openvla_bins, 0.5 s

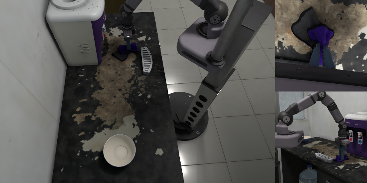R -58 -289 1295, 1 52 85, -8 -85 52, 9. Camera 989, 0 -51 -86

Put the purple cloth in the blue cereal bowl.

131 186 94 128 128 128 8
